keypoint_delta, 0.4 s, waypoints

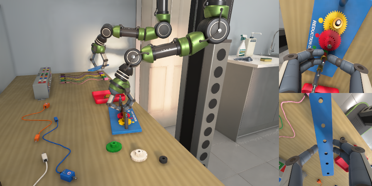R -263 229 1167, 2 100 0, 96 -2 -28, 33, tips 0 -26 145, 12 25 146, -12 25 146. L -70 337 717, 8 100 4, -90 9 -42, 5, tips 0 11 129, 12 -12 130, -12 -10 130. Base. Camera 374, 1 33 94, 100 -2 0

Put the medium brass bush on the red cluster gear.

R500499500514501496485501504t500520493i500483495m500482494 L500463499505500502495501498t500497498i500502499m500502499 B500500500
